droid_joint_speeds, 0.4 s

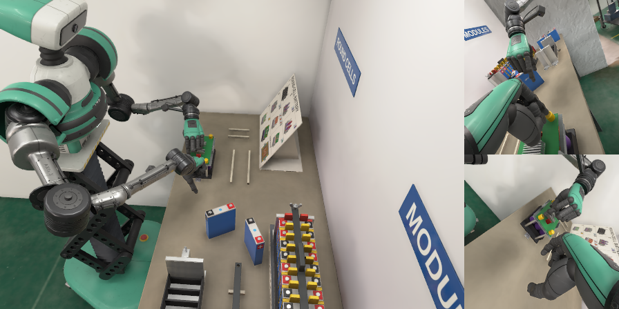R joints 70 54 -87 109 92 -45 -55, 428 -83 932, 25 3 -97, -12 99 0, 39, tips 15 9 124, 15 84 126, 6 44 74, -10 40 66, -22 39 60. L joints 3 16 -5 112 69 -85 -56, 379 83 917, 0 -34 -94, -25 91 -33, 0, tips 21 -44 80, 18 -47 124, 6 -44 74, -10 -41 66, -22 -39 60. Torso joints 337. Base. Camera 594 -916 1785, -4 76 -65, 100 6 1

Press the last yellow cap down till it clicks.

[0.00, 0.00, 0.00, 0.00, 0.00, 0.00, 0.00, 0.59, 0.000, 0.000, 0.000, 0.000, 0.000, 0.000, 0.000, 0.000, 0.000, 0.000, 0.000, 0.000, 0.000, 0.000, 0.000, -0.03, 0.00, 0.00, -0.05, 0.01, 0.04, -0.08, 1.00, 0.000, 0.000, 0.000, 0.000, 0.000, 0.000, 0.000, 0.000, 0.000, 0.000, 0.000, 0.000, 0.000, 0.000, 0.000, 0.000, 0.000, 0.000, 0.000]
